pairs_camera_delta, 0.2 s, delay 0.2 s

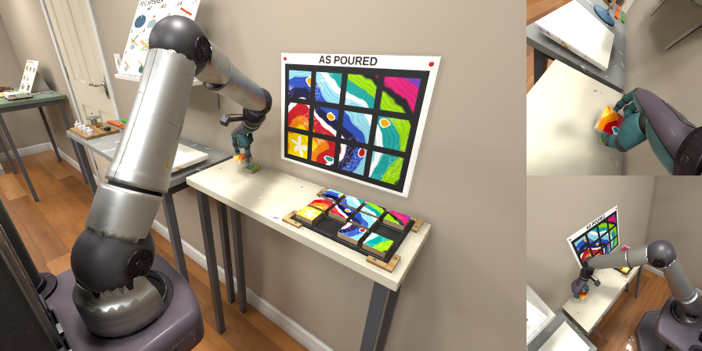R -71 -68 978, 8 87 48, -55 -36 75, 29, tips 15 16 124, 15 76 125, 7 45 63, -10 41 57, -22 41 51. Base. Camera 437, -2 -89 -45

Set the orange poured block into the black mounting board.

position x=+60 y=+37 z=-83 rotation rx=+0.4 ry=+16.8 rz=+7.9 grip=-15 thumb thumb_x=+2 thumb_y=+13 thumb_z=-2 index index_x=+1 index_y=-13 index_z=-2 middle middle_x=+0 middle_y=+0 middle_z=+0 ring ring_x=+0 ring_y=+2 ring_z=-1 little little_x=+0 little_y=+1 little_z=-1
